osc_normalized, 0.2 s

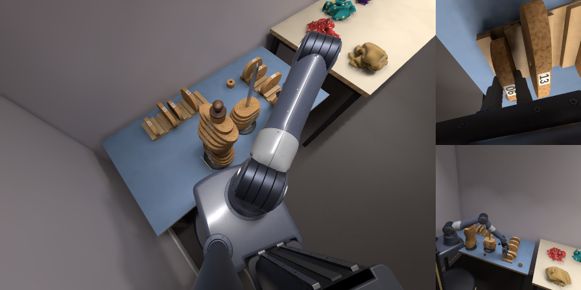R 486 -472 87, 12 -32 -94, 93 36 0, 21. Base. Camera -1 132 876, 40 -14 -91, -33 -94 0

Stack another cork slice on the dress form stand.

[-0.005, 0.012, 0.156, -0.024, -0.054, -0.014, 1.00, 0.000, 0.000, 0.000]
